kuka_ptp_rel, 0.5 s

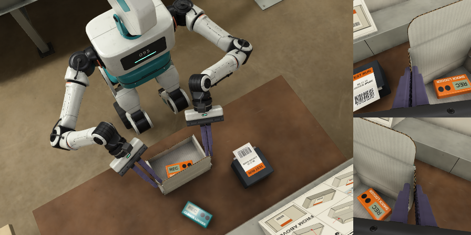R joints 76 43 -38 101 -119 86 23, 627 -213 167, 75 26 -61, 33 -94 0, 12. L joints 91 19 -62 92 -126 82 44, 632 4 165, 73 -29 -61, -37 -93 0, 2. Torso joints 201. Base. Camera 863 -195 1330, -33 13 -93, 50 86 -5

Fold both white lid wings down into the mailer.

R: PTP_REL {A1 0.04, A2 -0.73, A3 -0.84, A4 3.70, A5 -1.44, A6 1.80, A7 4.44}
R: GRIP(24.6)
L: PTP_REL {A1 0.30, A2 -1.70, A3 -0.74, A4 1.73, A5 -1.26, A6 1.75, A7 3.38}
L: GRIP(26.6)
